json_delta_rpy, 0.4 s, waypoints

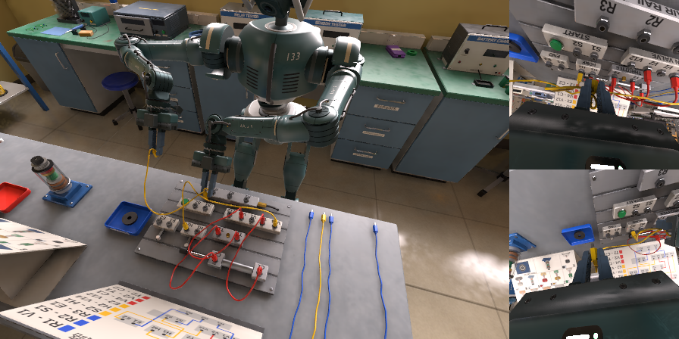R 419 -297 194, 58 2 -82, -3 100 0, 13. L 472 -114 113, 68 0 -73, 0 100 0, 12. Base. Camera 860 141 710, -65 -17 -74, -27 96 1

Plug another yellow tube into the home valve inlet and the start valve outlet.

{"right": {"position": {"x": 3.9, "y": -1.9, "z": -26.5}, "rotation": {"roll": -0.1, "pitch": -1.9, "yaw": -1.6}, "grip": 0.00}, "left": {"position": {"x": 63.2, "y": 0.6, "z": -5.1}, "rotation": {"roll": -0.1, "pitch": -0.1, "yaw": -0.1}, "grip": 0.00}}
